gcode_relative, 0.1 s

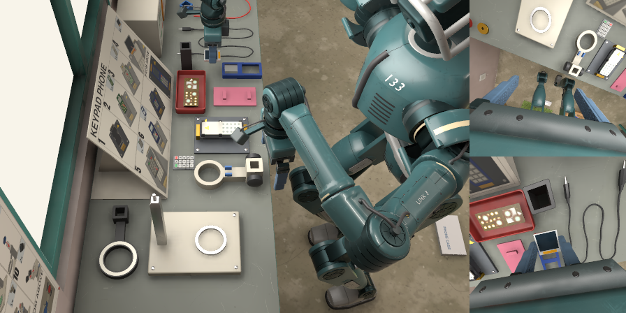R 441 -367 70, 0 0 -100, -15 -99 0, 42. L 392 140 237, 0 0 -100, 0 -100 0, 110. Base. Camera 619 741 1177, -13 -55 -82, -98 18 3

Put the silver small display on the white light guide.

T1 G91 G1 X2.9 Y18.8 Z5.9 A-0.3 B0.3 C0.0 S37.7
